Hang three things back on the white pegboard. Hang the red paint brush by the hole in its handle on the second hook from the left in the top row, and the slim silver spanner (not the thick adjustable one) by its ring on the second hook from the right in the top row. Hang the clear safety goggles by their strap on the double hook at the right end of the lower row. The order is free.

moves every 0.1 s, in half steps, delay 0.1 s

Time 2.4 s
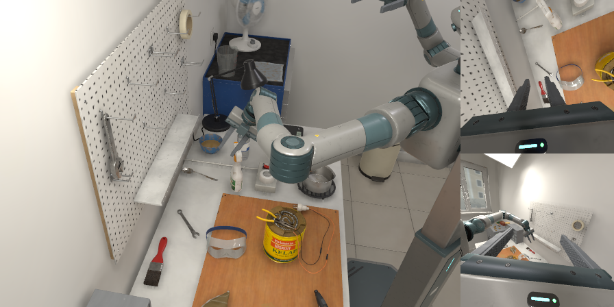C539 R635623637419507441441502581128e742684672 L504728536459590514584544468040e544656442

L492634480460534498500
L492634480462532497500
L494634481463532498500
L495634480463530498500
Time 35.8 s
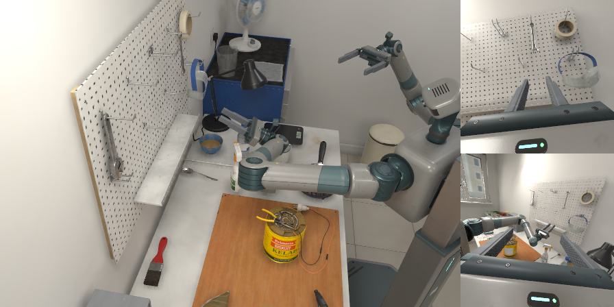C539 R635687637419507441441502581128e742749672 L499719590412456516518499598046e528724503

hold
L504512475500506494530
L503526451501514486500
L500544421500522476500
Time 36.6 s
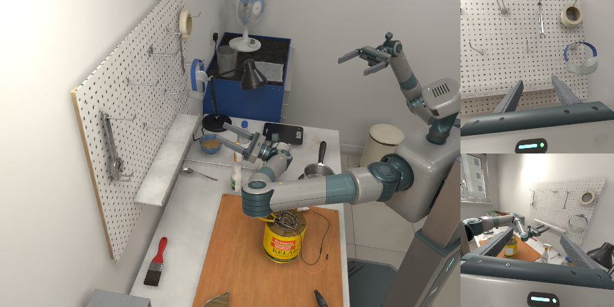C539 R635687637419507441441502581128e742749672 L498730572409474533536495593076e530726476

L482572392491534467500
L479572392487534468500e622516298
L478572393486534470500
L475574393483534470500
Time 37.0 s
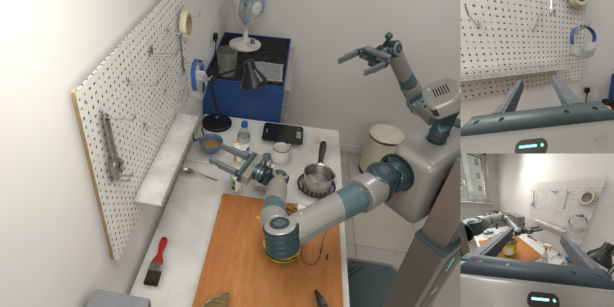C539 R635688637419507441441502581128e742749672 L494743553415494552552492585076e546728439

L472574395481534471500
L467574397478534474500
L466574398476534474500
R503500500 L462574399474534475500
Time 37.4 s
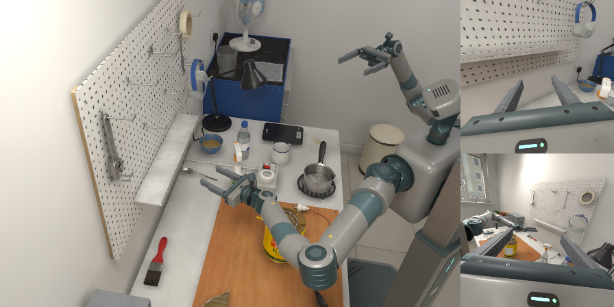C539 R635687637419507441441502581128e742749672 L488757535427514567566491574076e568728415

L460576401471532475500
L454578403468530477500
L452580406467530479500
L446582411465530480500
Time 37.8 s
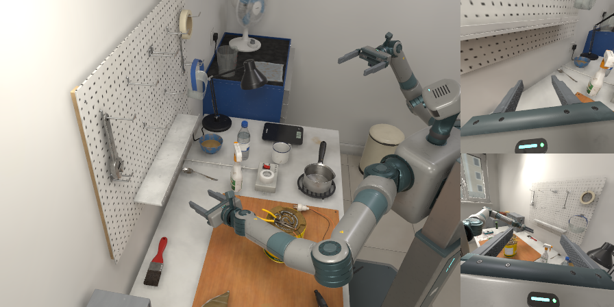C539 R635688637419507441441502581128e742750672 L480770518444536575578492562076e575718410

L443584414463528480500
L435586418460526483500
L431588425458524484500
L425590433458524484500
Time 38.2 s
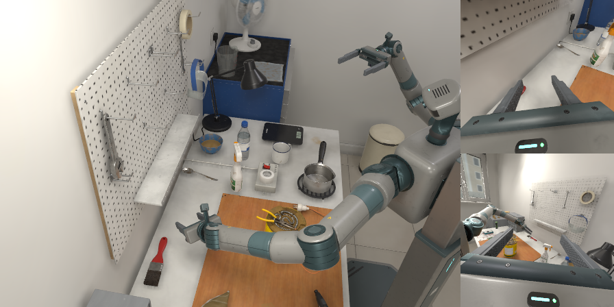C539 R635688637419507441441502581128e742750672 L469785503462557573587496549076e566711418

L419592441457522485500
L416590453458520487500
L417584465461516490500
L424574480466514493500
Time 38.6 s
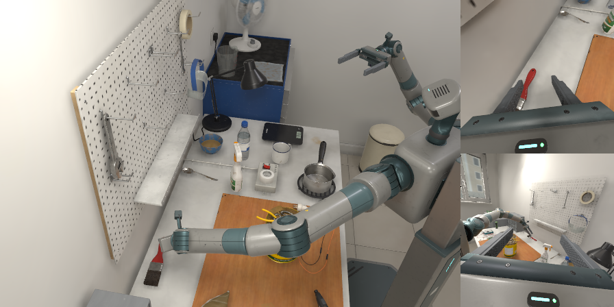C539 R635688637419507441441502581128e742750672 L455801494477576561593498537076e551719433

L435564492473510495500
L453548508482506498500
L471534524
L485520528496500501500
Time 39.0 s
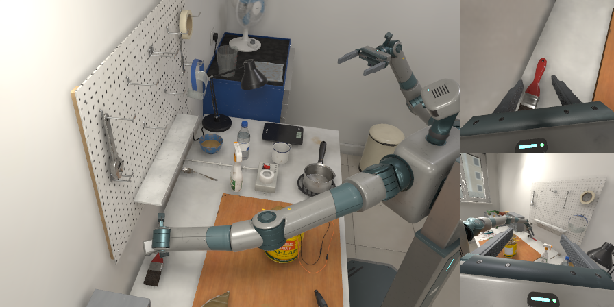C539 R635688637419507441441502581128e742750672 L444812492484585550595499531076e539735453

L492510521
L497502514
hold
L501498504
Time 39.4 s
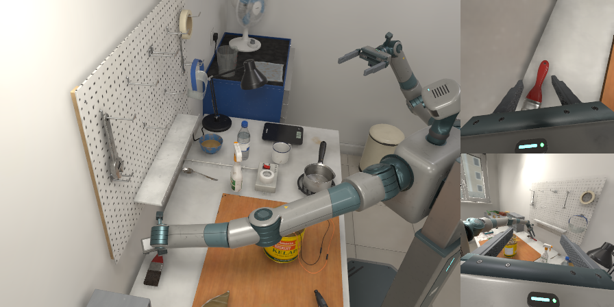C539 R635688637419507441441502581128e742750672 L442815496484585550595500531076e537739459

hold
hold
hold
L503508500
L504522502499502499500
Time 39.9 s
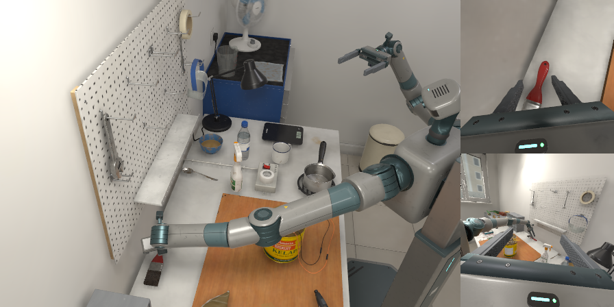C539 R635688637419507441441502581128e742750672 L442815497484585550595500531076e537739459

L504532504
L504534504497504500500
L506522503
hold
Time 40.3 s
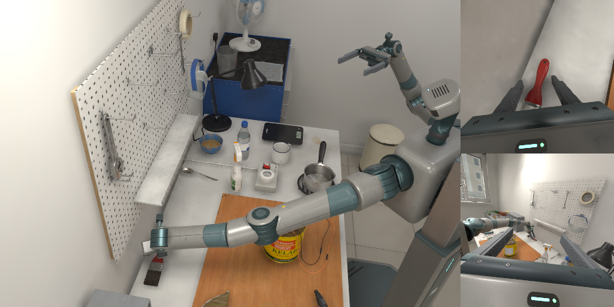C539 R635688637419507441441502581128e742750672 L442821497485586549596500530076e536742463

hold
hold
L503498500
hold
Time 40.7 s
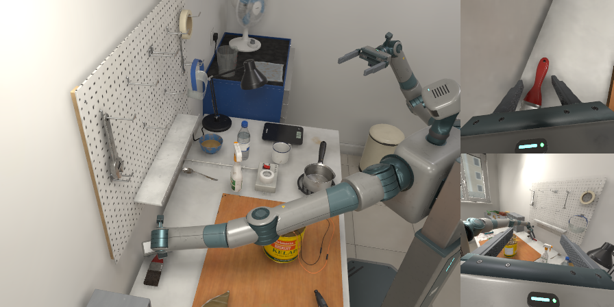C539 R635688637419507441441502581128e742750672 L442821497485586549596500529076e536743464

hold
hold
L504496499500500500460
L504496499500500500460
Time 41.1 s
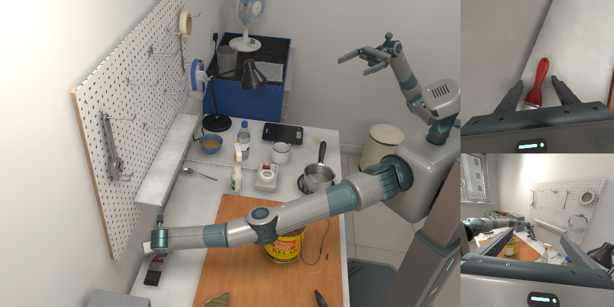C539 R635688637419507441441502581128e742750672 L442821497485586549596500529074e535743464

L503496500501500501460
L503496500501500501464
L504502499500500500500
hold
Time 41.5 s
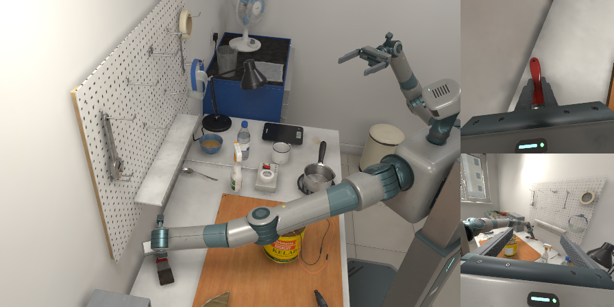C539 R635688637419507441441502581128e742750672 L442821497485586549596500529021e536743464

hold
hold
L507486499
L514470498
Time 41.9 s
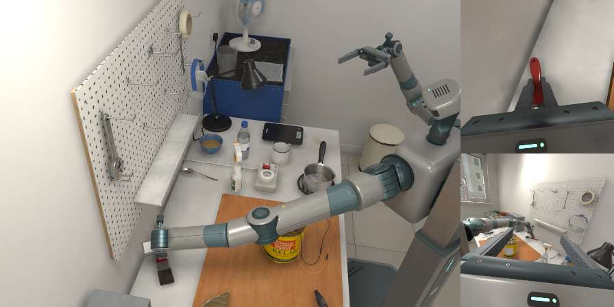C539 R635688637419507441441502581128e742750672 L442821497485586549596500529021e535743464

L533460494
L556460490
L570456493507500507500
L573446503518500516500
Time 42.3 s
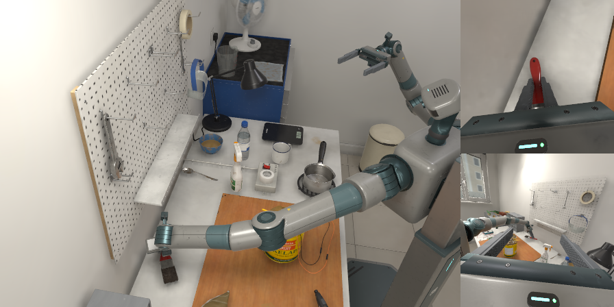C539 R635688637419507441441502581128e742750672 L448816496484586549596501529021e539736453

L574436513527500524500
L574418524533498530500
L574402533538494536500e580418407
L569386537540490537500e590444406
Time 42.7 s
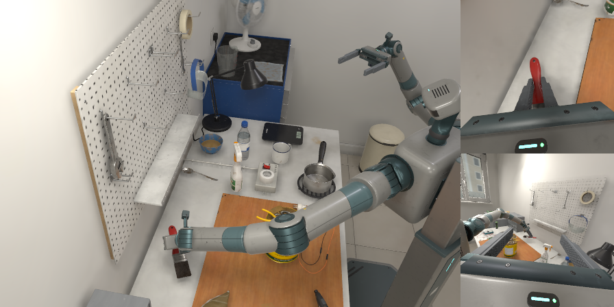C539 R635688637419507441441502581128e742750672 L460804499472574561595511531021e550718435

L565380538540486537500e592482408
L559374535537484534500
L555372533535482533500
L553368528533480530500
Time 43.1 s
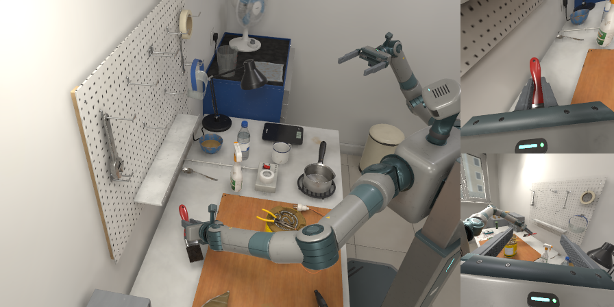C539 R635688637419507441441502581128e742750672 L470784506452551571588523543021e566711419

L549364523533476527500
L545360513531474525500
L542360505530472521500
L540360496528468518500
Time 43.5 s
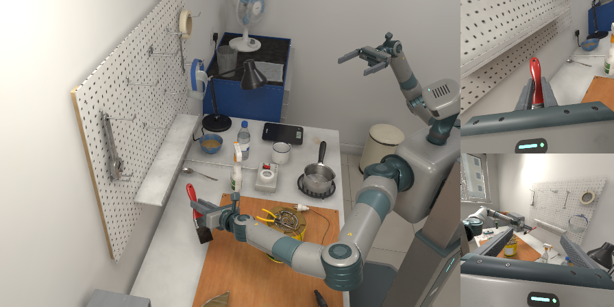C539 R635688637419507441441502581128e742750672 L478761509435529570576526560021e580716407

L537360487528466515500
L535362479525464512500e542492481
L534362469524462508500e536478486
L531364463521460502500e527454494
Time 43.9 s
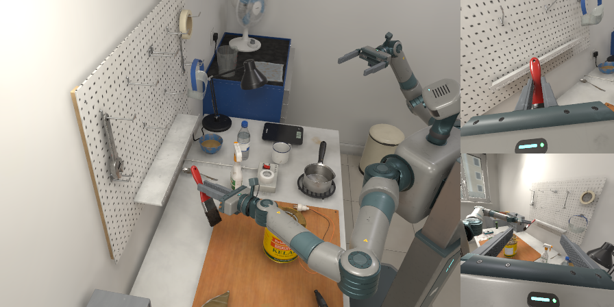C539 R635688637419507441441502581128e742750672 L484737507420513558560521577021e590717402

L530368456518460499500e524436500
L527370453516460494500e522420504
L528372450515462489500e525408510
L526372452512464486500e528394518
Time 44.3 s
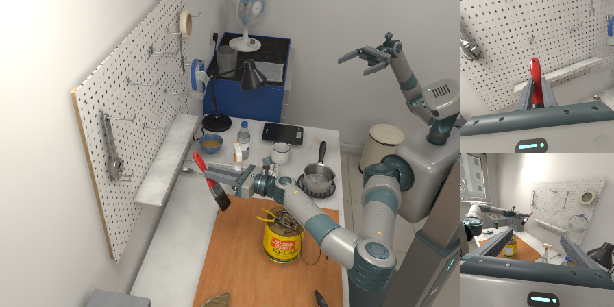C539 R635688637419507441441502581128e742750672 L489715499408509539539511591021e595706401

L523374454509466483500e531380525
L520372460506470480500e531384531
L517370468507474478500e514412530
L514368477507480478500e488450528
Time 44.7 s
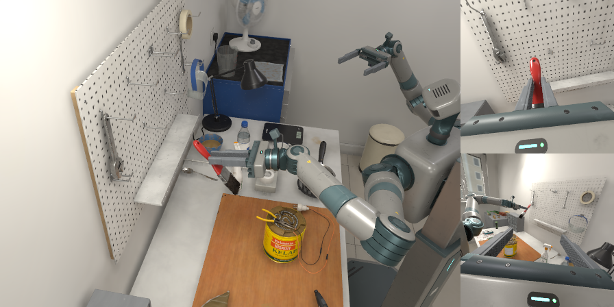C539 R635688637419507441441502581128e742750672 L492693491404519520521503598021e601686405

L509370483504486478500e470464530
L503372492502490476500e471446540
L496372501501494477500e460442551
L488372514498500477500e456434562
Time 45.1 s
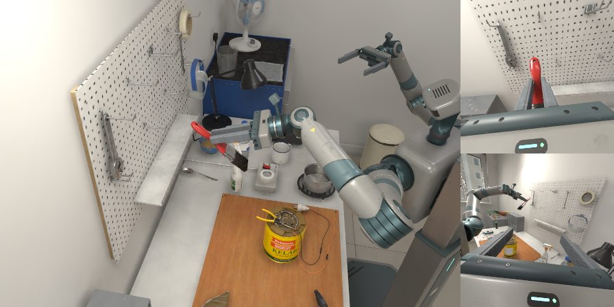C539 R635688637419507441441502581128e742750672 L492671488406532512512499599021e599677410

L478374523497504479500
L462384530495510480500
L449396536494512481500
L445420532493512487500
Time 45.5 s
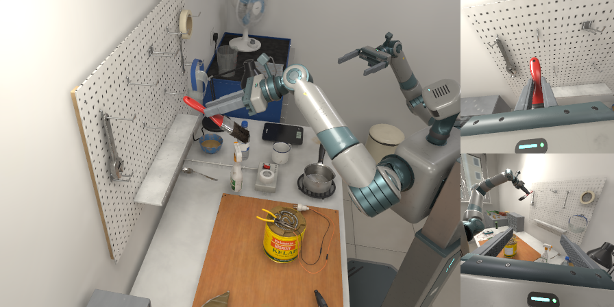C539 R635688637419507441441502581128e742750672 L487651492412546513514499599021e592663422

L448444526495510491500
L460466515
L474478507
L486486502
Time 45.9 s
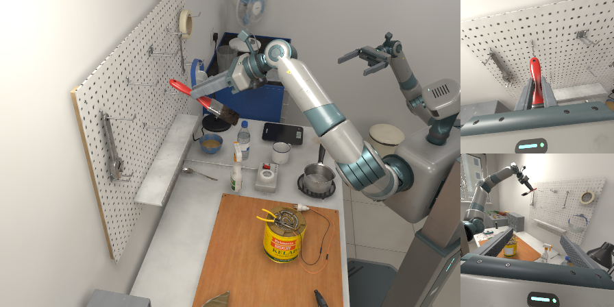C539 R635688637419507441441502581128e742750672 L478642497416552516520501598021e586655435

hold
hold
hold
hold
L494494500
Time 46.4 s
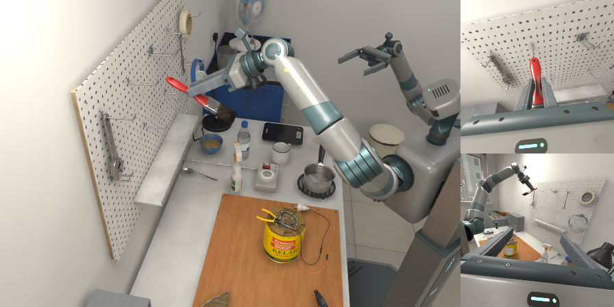C539 R635688637419507441441502581128e742750672 L477641497416551516520501598021e584654437

L487490501
L479486503
L474484505
L474484502
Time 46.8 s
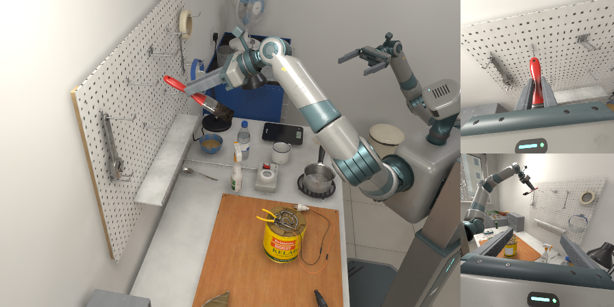C539 R635688637419507441441502581128e742750672 L474640497416551516520501598021e583653439

L479488501
L487492501
L493498501
L497500500
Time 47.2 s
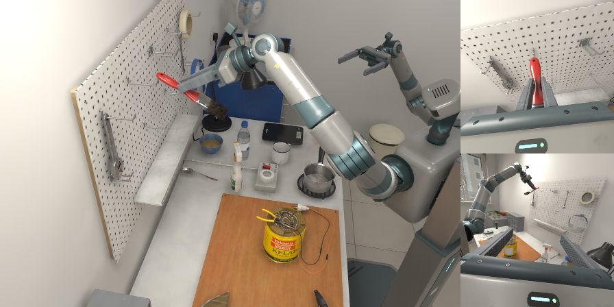C539 R635688637419507441441502581128e742750672 L470638498416551516520501598021e581652442

hold
hold
hold
L503500497500502500500
L503504497
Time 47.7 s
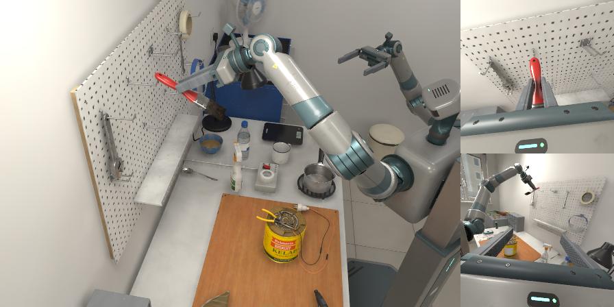C539 R635688637419507441441502581128e742750672 L469639498416551516520501598021e580652443

L500506497
L499508499
L497512500
L496514501
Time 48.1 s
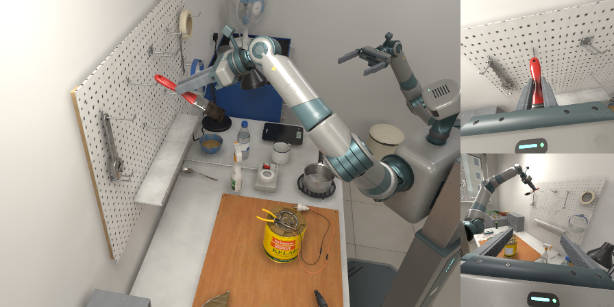C539 R635688637419507441441502581128e742750672 L468640498416551517520501598021e580654442

L494518503
L493520501501500501500
L492522500502500511500
L492520500505500520500
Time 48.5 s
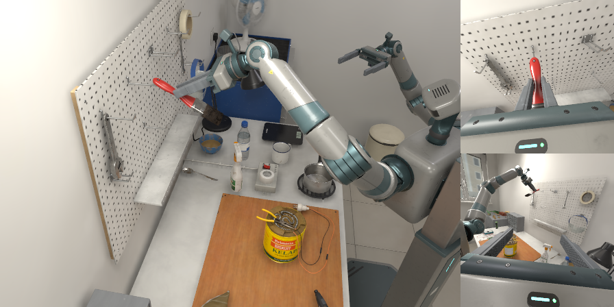C539 R635688637419507441441502581128e742750672 L467643498416551517520501598021e578655441

L492516500506500530500e503542451
L492516500507500531500e503544451
L491516502506500533500
L491514502506500533500
